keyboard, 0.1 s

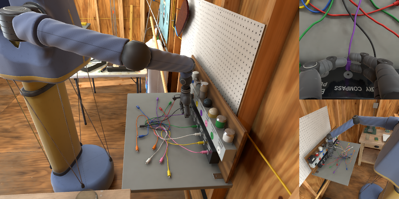R 248 789 1041, 10 99 2, -6 -1 100, 5, tips 0 -17 159, 15 8 160, -15 13 160. Base. Camera 837, 1 54 84, 100 -1 0

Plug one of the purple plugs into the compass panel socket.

> d3 w1 x5
